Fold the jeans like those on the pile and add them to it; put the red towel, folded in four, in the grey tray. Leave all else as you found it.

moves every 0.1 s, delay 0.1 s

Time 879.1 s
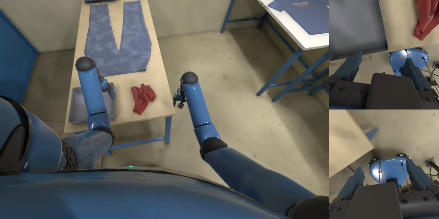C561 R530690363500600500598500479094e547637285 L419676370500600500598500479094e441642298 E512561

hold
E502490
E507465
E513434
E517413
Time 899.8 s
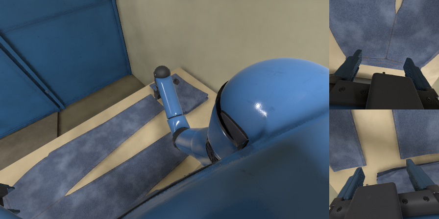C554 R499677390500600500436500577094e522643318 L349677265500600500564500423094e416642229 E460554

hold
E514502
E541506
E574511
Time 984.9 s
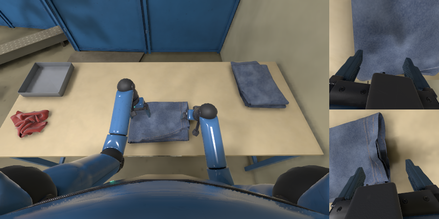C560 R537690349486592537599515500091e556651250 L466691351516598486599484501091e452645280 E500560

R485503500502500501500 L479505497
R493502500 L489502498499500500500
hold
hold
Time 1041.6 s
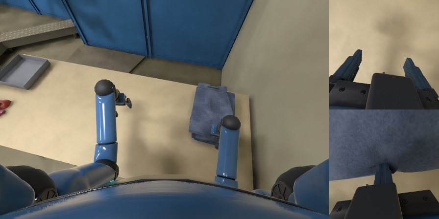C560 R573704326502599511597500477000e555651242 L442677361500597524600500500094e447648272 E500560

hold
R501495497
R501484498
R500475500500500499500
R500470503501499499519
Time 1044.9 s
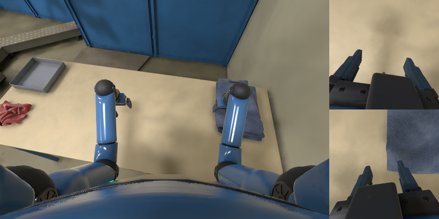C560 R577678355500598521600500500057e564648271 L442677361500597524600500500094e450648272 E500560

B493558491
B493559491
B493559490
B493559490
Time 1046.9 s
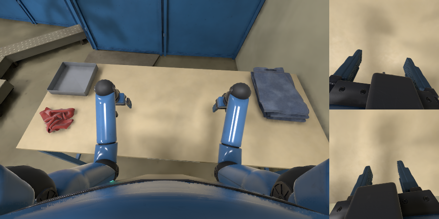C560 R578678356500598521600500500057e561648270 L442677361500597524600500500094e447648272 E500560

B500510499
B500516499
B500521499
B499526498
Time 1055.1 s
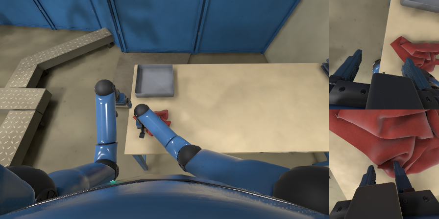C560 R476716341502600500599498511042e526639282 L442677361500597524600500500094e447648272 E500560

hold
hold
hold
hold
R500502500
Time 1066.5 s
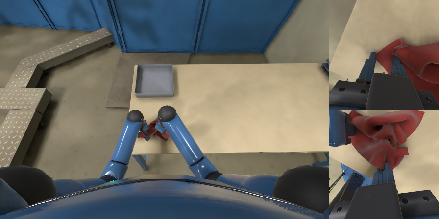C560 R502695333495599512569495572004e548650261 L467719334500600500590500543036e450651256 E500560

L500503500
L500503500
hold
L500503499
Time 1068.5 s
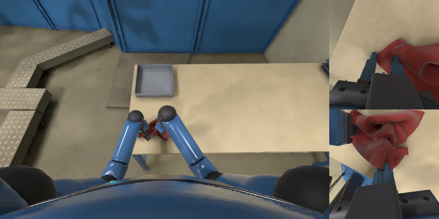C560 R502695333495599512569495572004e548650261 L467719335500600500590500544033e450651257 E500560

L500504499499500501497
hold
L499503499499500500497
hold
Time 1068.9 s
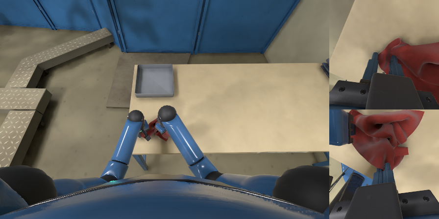C560 R502695333495599512569495572004e548650261 L468720335500600501590500544024e450651257 E500560

L500503499499500501497
L500504499
L500504498499500500497
L500503498
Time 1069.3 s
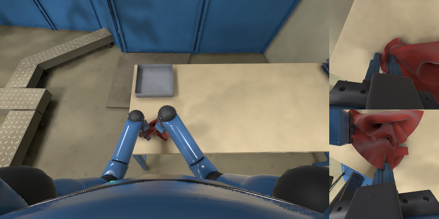C560 R502695333495599512569495572004e548650261 L468719335500600500590500544021e450651257 E500560

L500503498499500500497
L500504499
L500504499499500501497
hold
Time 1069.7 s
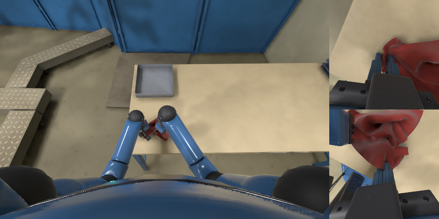C560 R502695333495599512569495572004e548650261 L468720335500600501590499544013e450651258 E500560

L499503498499500500497
hold
L499504498499500500497
L500504498
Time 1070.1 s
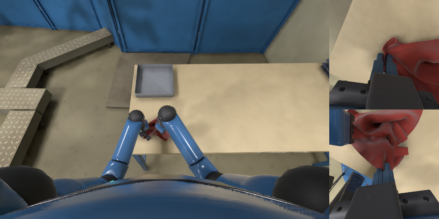C560 R502695333495599512569495572004e548650261 L468719335500600501590500544009e450651257 E500560

L500504498499500501504
hold
L500503499498499500497
hold
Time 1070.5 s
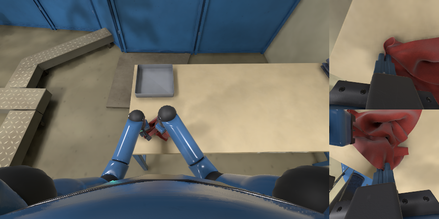C560 R502695333495599512569495572004e548650261 L468719335500600501590500544003e451651258 E500560

L500504499499500500500
L500504499500500500506
hold
L500503498499500500506
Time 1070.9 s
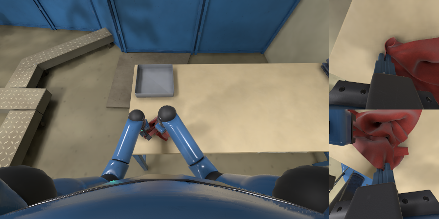C560 R502695333495599512569495572004e548650261 L468719336500600500590500544002e451650258 E500560

hold
hold
L500504498
hold
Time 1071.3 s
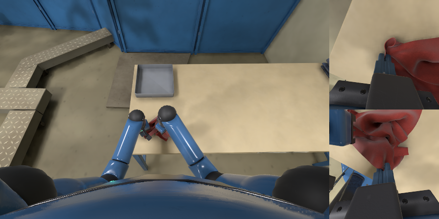C560 R502695333495599512569495572004e548650261 L469719335500600500590500544003e451650258 E500560

hold
hold
R501499500501499500500 L499497499499498500500
R502496500502498500500 L499490499500496500500
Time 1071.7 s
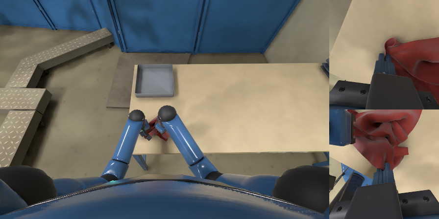C560 R502695333495599512569495572004e548650261 L469719335500600500590500545003e451651258 E500560

R503493500502497499500 L498482501501494500500
R505492500502496499500 L498476501502492500500
R506490500503495499500 L499471501502491499500
R507488500503495499500 L499470501502490499500
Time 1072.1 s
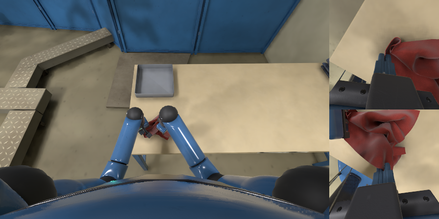C560 R503692333495599515565492576004e549650259 L468711335500600502585499553003e450651256 E500560

R509487501504494499500 L500470503504489499500
R510487503505492498500 L501472504505488499500
R511485505505491497500 L502473504506487498500
R512484507506491497500 L503473506507486497500
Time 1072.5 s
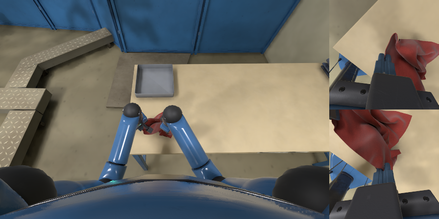C560 R508685334496598522555484582004e551651257 L468696337501599510572492569003e450651254 E500560

R513483508506491497500 L504474508508486497500
R513483509506491497500 L504474509508487497500
R514482511506491498500 L504474509508487497500
R514481512506491498500 L504473510508486498500
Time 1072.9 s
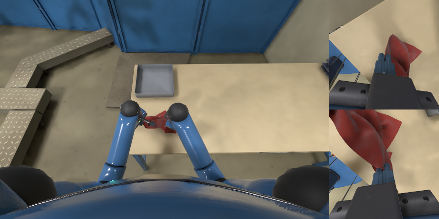C560 R513678338496596529544476587004e552651256 L470686340503598521558481579003e450651253 E500560

R513480512506491497500 L504473510508486498500
R512479512506491497500 L504473510507487497500
R510478511506492497500 L504472509507488495500
R509477511506493497500 L503471508507489494500
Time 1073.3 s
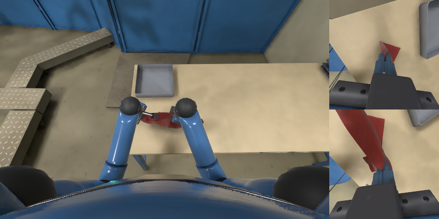C560 R519668343495592538529465589004e552651257 L472672345502594534537468587003e450651255 E500560

R509476510506493497500 L503470508506491494500
R509474510507493498500 L503470509506492493500
R508473511507493498500 L503470509506491493500
R508473512506493497500 L503469509506491493500
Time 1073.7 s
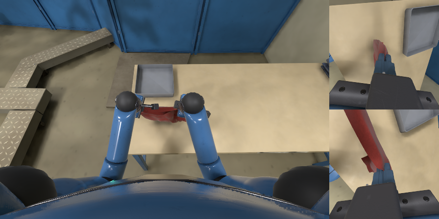C560 R523657348493589546518456588004e552650260 L473659349506590543521457588003e451650259 E500560

R509472512506493497500 L503468509506491493500
R508470511507494498500 L503469509505491493500
R507472510506494498500 L502470509505492494500
R506474510505495497500 L501473508505492495500
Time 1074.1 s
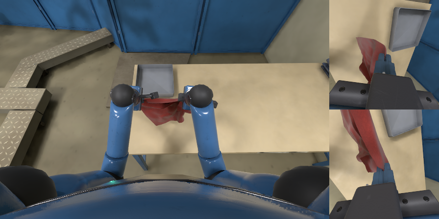C560 R525646352491585553509448585004e551649264 L475647352509586550507449586003e453650264 E500560

R506479508504496498500 L500479506504493496500
R505484506503497498500 L500484505503495497500
R503491503 L499491503
hold
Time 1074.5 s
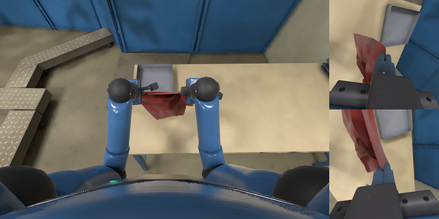C560 R527638356489582556501443582004e549648270 L475638355511582556497444583003e454648269 E500560

hold
hold
hold
R502501499500501500500
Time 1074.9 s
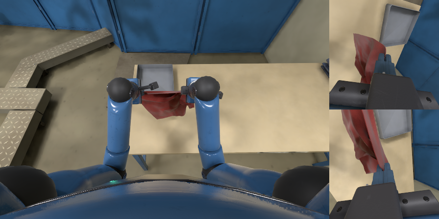C560 R527637356489582556501443582004e549648271 L475638355511582556497444583003e454648270 E500560

hold
hold
hold
hold
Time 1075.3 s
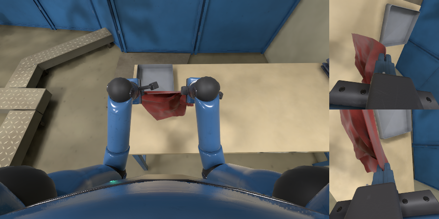C560 R527637356489582557502443582004e549648271 L475638355511582556497444583003e454648270 E500560

hold
hold
B501495500
B502486500
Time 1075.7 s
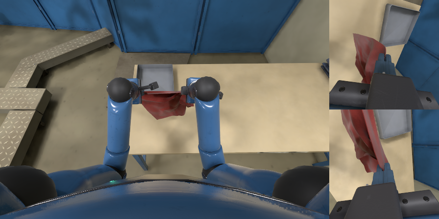C560 R527637356489582557502443582004e550648271 L476638355511582556496444583003e455648270 E500560

B504477500
B506468500
R507501501 B507459500
B508452500
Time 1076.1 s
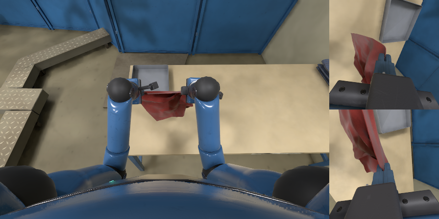C560 R527637356490582557502443582004e550648271 L476638355511582556496444583003e455648270 E500560

B509447500
B510442501
B510438501
B511436500
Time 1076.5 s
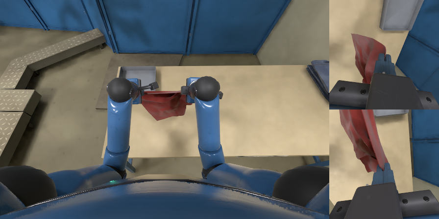C560 R527637356489582557502443582004e546648270 L476638355511582556496444583003e451648269 E500560

B511435500
B511436500
B510438500
B510443500
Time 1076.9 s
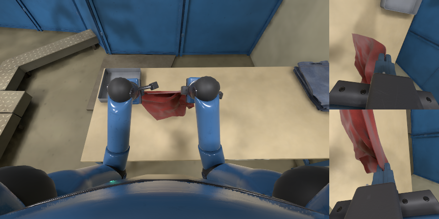C560 R527637356489582557502443582004e548648271 L475638355510582556497444583003e454648269 E500560

B509447500
B508454500
B506461501
B505469500
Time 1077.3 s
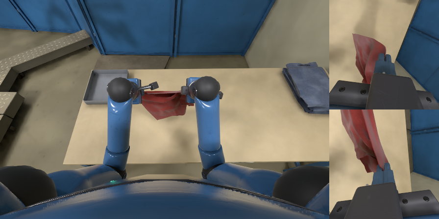C560 R527637356489582557502443582004e546648270 L475638355510582556497444583003e451648269 E500560

B504477500
B502488500
hold
hold
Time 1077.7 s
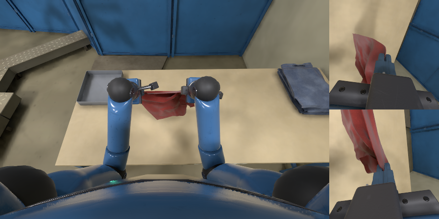C560 R526637356489582556502443582004e548648271 L475638355510582556497444583003e453648269 E500560

hold
hold
hold
hold
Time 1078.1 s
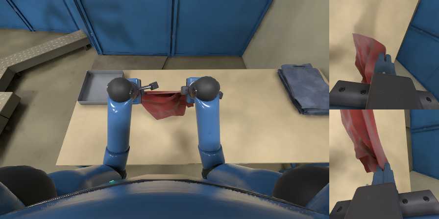C560 R527637356489582557502443582004e550648271 L476638355511582556496444583003e455648270 E500560

hold
hold
hold
hold
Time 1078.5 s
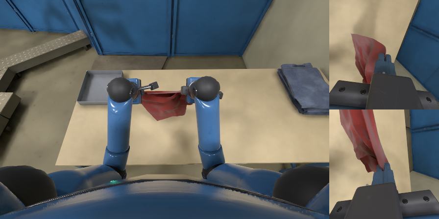C560 R527637356489582557502443582004e549648271 L475638355511582556497444583003e454648270 E500560

R500500506500500500500 L500500506500500500500
R501500512 L501500513
R501501519 L500500519
R501501524499501500500 L499501523499500501500
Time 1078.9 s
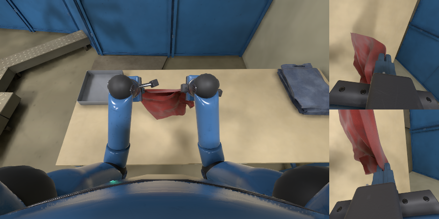C560 R527637361489582557501443582004e548647275 L476638360511582556496444583003e455647274 E500560

R500501527 L498501528
R499501529499500499500 L497501531
R500501530 L498501531499499501500
R500500531499501500500 L499501531
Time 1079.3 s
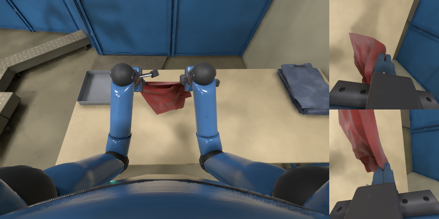C560 R526638371489583555501445583004e548644281 L476638370511583555497445584003e456645280 E500560

R500501531 L499500531
R500501531 L499501531
R500501530 L498501531
R500500530499500500500 L498501531499500501500
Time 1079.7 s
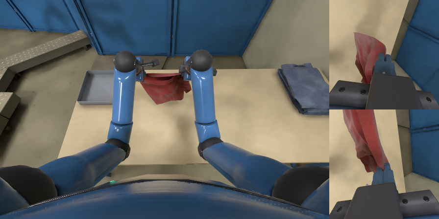C560 R526638385489583554502445584004e546640291 L476638384510583554496446584003e457640290 E500560

R500500530 L498500531
R500501531 L499500531
R500501531499501500500 L499501530
R500501530 L499501530
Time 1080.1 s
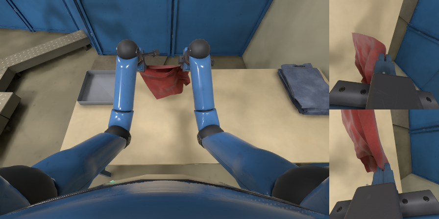C560 R526638400489584553501447585004e545632303 L475638399510584553497447585003e458633302 E500560

R500500527 L499500528499499501500
R500500524 L498500525
R500500519 L498500520
R500501514 L499501515500500500500
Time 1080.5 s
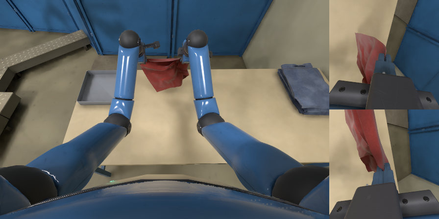C560 R526638410489585552502447585004e545627309 L475638409509585552496448585003e458627308 E500560

R500501507499500499500 L499500508
R500500502
R500500499500501500500
R500500499
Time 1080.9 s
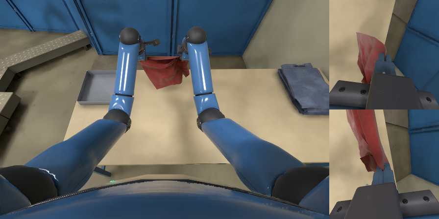C560 R526638413490585552501448585004e545624312 L475638412510585552496448585003e459625311 E500560

hold
hold
hold
hold
